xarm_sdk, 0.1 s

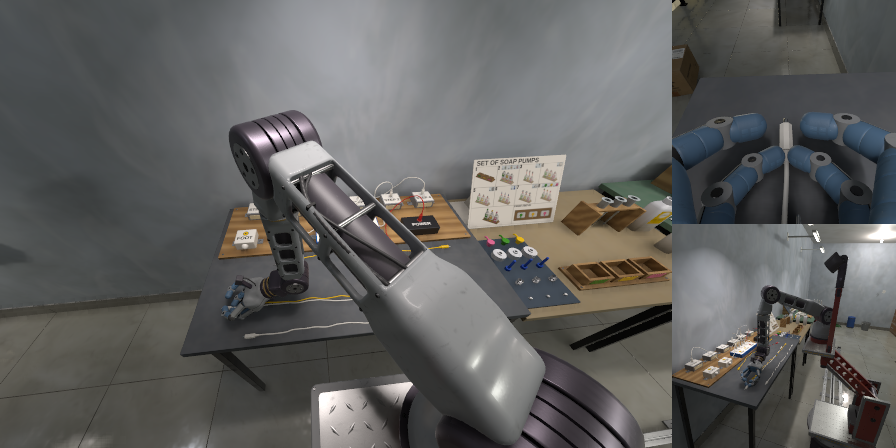R 577 478 28, -1 87 -50, 100 1 -1, 22, tips 18 -19 131, 18 19 130, -18 10 145, -18 -7 145. Base. Head -6 45. Camera 231 182 692, 71 -7 -70, -10 -100 0
arm.set_servo_cartesian([577.1, 477.8, 27.8, -179.2, -60.1, 89.9])
arm.set_gripper_position(151)
arm.move_thumb(18.4, -19.3, 130.7)
arm.move_index(18.4, 19.2, 130.4)
arm.move_middle(-18.4, 10.1, 144.7)
arm.move_ring(-18.4, -7.1, 144.7)
base.move(0.0, 0.0, 0.0)
head.move(-5.7, 44.7)

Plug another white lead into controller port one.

arm.set_servo_cartesian([577.1, 477.7, 30.8, -179.2, -60.1, 89.9])
arm.move_thumb(18.4, -19.3, 130.8)
arm.move_index(18.4, 19.6, 130.5)
arm.move_middle(-18.4, -6.3, 136.6)
arm.move_ring(-18.4, 7.0, 137.1)
head.move(-5.8, 44.7)
